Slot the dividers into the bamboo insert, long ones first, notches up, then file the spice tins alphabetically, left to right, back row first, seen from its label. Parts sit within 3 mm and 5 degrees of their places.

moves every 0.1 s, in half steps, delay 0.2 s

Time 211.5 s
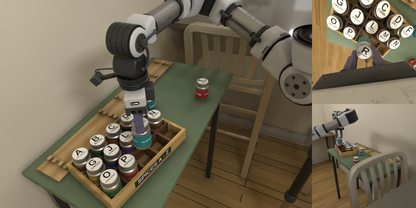C538 R484605360501600501490499600043e535547434

hold
R500500500
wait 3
R501510502
R501524502
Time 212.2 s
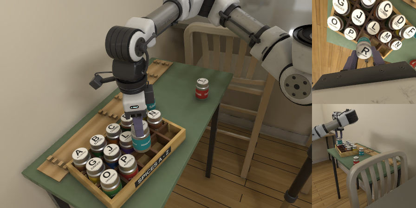C538 R484607359501600500490500600043e535548434

R501538502498502501500
R501546502
R500544500
R500538500
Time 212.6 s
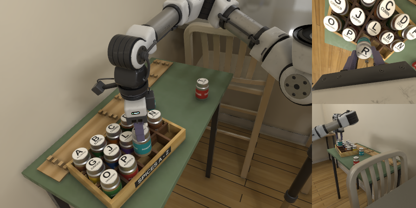C538 R484612360501600500491500600043e534550435

R499536498
R500536500
R500534500
R500532500
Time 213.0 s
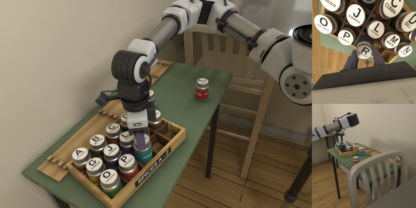C538 R484621360501600500491500600043e533553436

R500524500
R500514500500500500515
R500506500
hold
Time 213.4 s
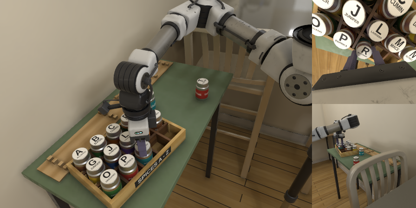C538 R484627360500600500491500600043e532556436

hold
hold
hold
hold
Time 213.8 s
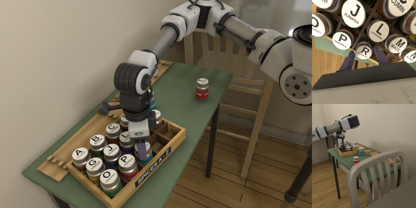C538 R484627360501600500491500600058e532557436

hold
R500486500
R499472503
R501458521
R501454544
R501464574502498499500
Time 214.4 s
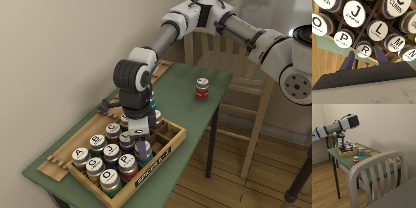C538 R484625360500600499491501600058e533555436

R501480596502496499500
R503492608
R505498610500496500500
R503500611e568520538
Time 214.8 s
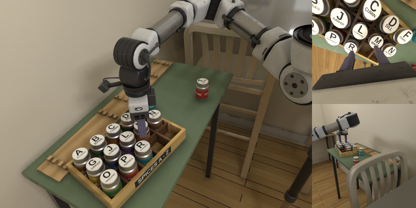C538 R484617374501600500490500599058e543553442

R502500609502496499500
R502500609
R503502608503496501500
R504504601
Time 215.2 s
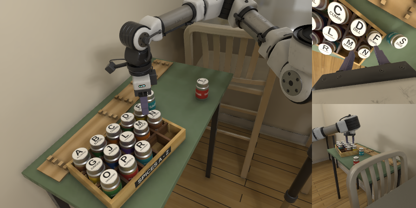C538 R484617397501600500487500599058e557556450

R502506591500498500500
R500512573
R501518556
R501518532
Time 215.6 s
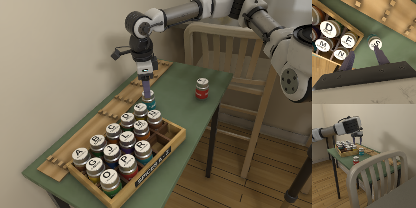C538 R485618418500600500485500599058e568559454

R501516516
hold
hold
R499500498
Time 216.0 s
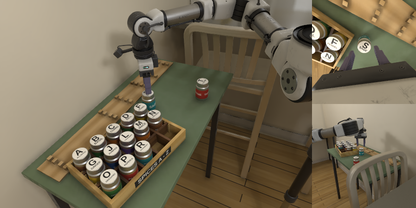C538 R485621426501600500485500599058e571561455

hold
hold
hold
R500512500
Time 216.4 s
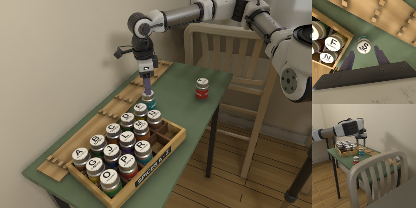C538 R485621426500600501485499599058e570561455

R499524498
R499536498
R500538500500500500476
R500530500
R500520500
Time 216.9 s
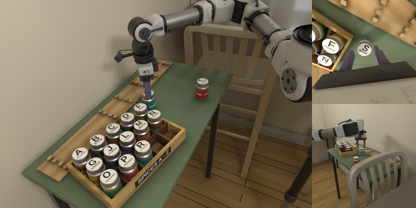C538 R485626426501600501485499599058e570563455

hold
hold
hold
hold
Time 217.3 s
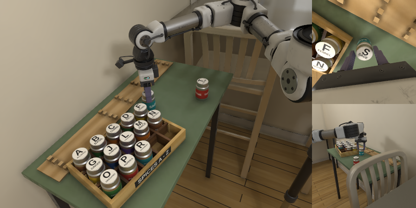C538 R485630426500600501485499599047e570565456

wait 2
R500486500
R500468500
R500438500
R501416497
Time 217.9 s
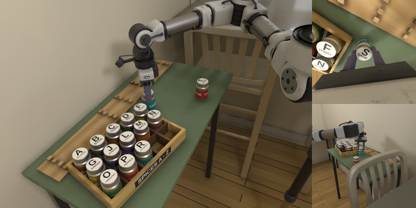C538 R484629426500600501485500599043e570565456

R503404486
R507406465
R510426437500502500500
R515452411500504500500
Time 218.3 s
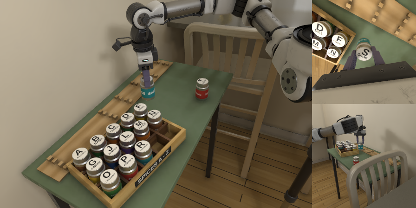C538 R485611424500600501485499599043e571557454

R516478396500504500500
R516492389500504500500e463486485
R518500388e456486482
R519502390499504498500e452488480
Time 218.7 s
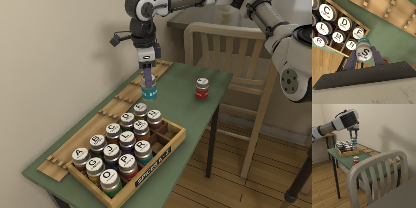C538 R488603405500600501487499599043e567549451

R517502395e441514485
R514504404498502501500e441520485
R511510423498502501500
R509512443
